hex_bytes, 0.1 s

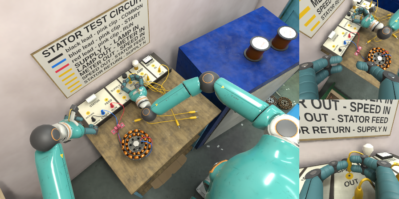R -132 872 586, -44 6 90, 90 -3 44, 3, tips 0 -11 129, 12 9 131, -12 10 131. L -263 726 281, 14 86 50, 94 4 -34, 29, tips 0 24 130, 12 -23 131, -12 -22 131. Base. Camera 942, -3 88 46, 100 3 0

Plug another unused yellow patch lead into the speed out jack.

7EA8057F7800800800FFF800800800800800800800800800800800800800800800C43800800800800800800800800800800800800
